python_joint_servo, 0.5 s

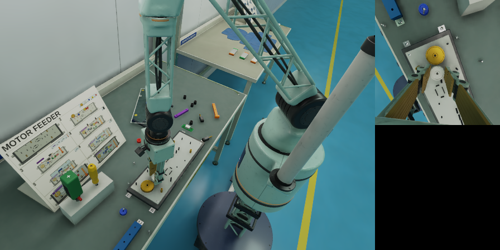R joints -40 45 138 -1 -3 -19, 421 326 866, 0 0 -100, 87 -50 0, 39. Torso joints 219. Base. Camera 119 810 1705, 28 -68 -68, -86 -49 13
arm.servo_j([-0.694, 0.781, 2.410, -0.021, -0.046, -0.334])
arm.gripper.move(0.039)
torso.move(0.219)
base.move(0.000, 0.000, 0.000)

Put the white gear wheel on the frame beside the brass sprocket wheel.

arm.servo_j([-0.693, 0.813, 2.409, -0.050, -0.081, -0.306])
arm.gripper.move(0.050)
